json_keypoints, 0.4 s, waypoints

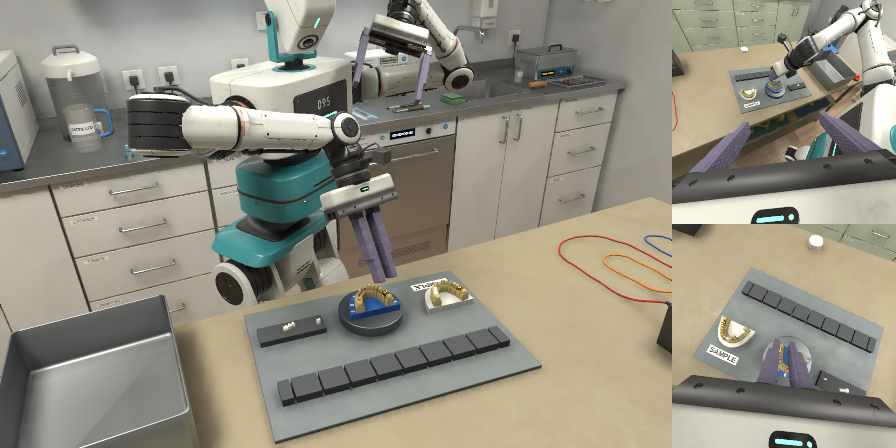R 453 -262 107, 46 -18 -87, -35 -94 0, 15. L 280 58 347, 20 -71 -68, -79 -53 31, 128. Camera 812 -907 594, -51 72 -46, 83 56 -4
{"right": {"points": [398.7, -240.7, 211.7, 459.5, -245.3, 106.8, 447.1, -278.1, 107.0]}, "left": {"points": [255.9, 142.4, 428.1, 221.7, 18.6, 369.9, 338.8, 96.5, 323.7]}}

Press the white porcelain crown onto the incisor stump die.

{"right": {"points": [367.7, -304.5, 214.3, 415.8, -277.5, 105.9, 420.9, -317.2, 105.6]}, "left": {"points": [255.6, 141.9, 428.2, 221.5, 18.1, 369.9, 338.5, 96.0, 323.8]}}
